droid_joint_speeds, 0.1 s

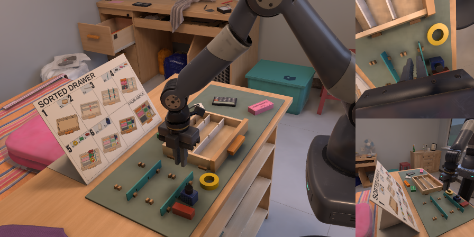R joints -5 48 86 0 45 112, 529 44 91, 0 0 -100, -96 29 0, 10. Torso joints 512. Base. Camera 284 801 741, 26 -81 -53, -96 -26 -7

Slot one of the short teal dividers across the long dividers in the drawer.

[-0.33, 0.09, -0.05, 0.00, -0.04, 0.33, 0.91, 0.000, 0.000, 0.000, 0.00]
